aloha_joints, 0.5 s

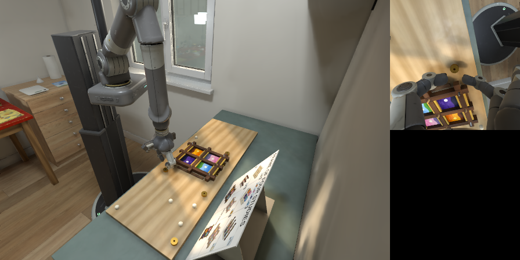R joints 35 44 1 135 -42 2 -130, 348 -192 72, 0 0 -100, -74 68 0, 29, tips 0 -27 158, 30 124 157, 0 25 160, -30 125 157. Torso joints 885. Base. Camera 622 -885 729, -15 83 -54, 98 19 1
[0.608, 0.771, 0.023, 2.348, -0.738, 0.034, -2.271, 0.19, 0.000, -0.027, 0.158, 0.030, 0.124, 0.157, 0.000, 0.025, 0.160, -0.030, 0.125, 0.157, 0.885, 0.000, 0.000, 0.000]

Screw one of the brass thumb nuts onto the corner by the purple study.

[0.526, 0.884, -0.055, 2.302, -0.704, -0.069, -2.222, 0.19, 0.000, -0.027, 0.158, 0.030, 0.124, 0.157, 0.000, 0.025, 0.160, -0.030, 0.126, 0.156, 0.885, 0.000, 0.000, 0.000]
